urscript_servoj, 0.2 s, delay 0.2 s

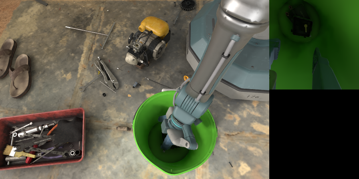R joints -58 117 49 1 -12 48, 337 498 141, 23 38 -90, -20 92 33, 90. Torso joints 12. Camera 358 588 819, 16 -39 -91, -98 -13 -11
servoj([-1.0193, 2.0433, 0.8482, 0.0113, -0.2121, 0.8452])
rq_move(1)
set_torso([0.012])

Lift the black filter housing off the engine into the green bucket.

servoj([-1.0193, 1.9636, 0.9732, 0.0092, -0.2577, 0.8472])
